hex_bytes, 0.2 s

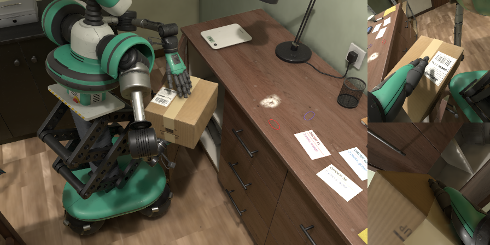R -35 1032 1042, 36 -87 35, 56 50 66, 30, tips 56 104 74, 27 144 96, 5 154 102, -18 144 98, -41 122 87. L -91 932 1148, -31 95 5, -58 -23 78, 30, tips 56 -104 74, 27 -144 97, 5 -154 101, -18 -147 95, -40 -123 85. Camera 1764, -2 71 70, 100 3 0

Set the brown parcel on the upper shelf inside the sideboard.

80686973B800800800B328008008008008008008008008008008008008098047F27CF7C38CE800800800D688008008008008008007F17F9801800800800800800800
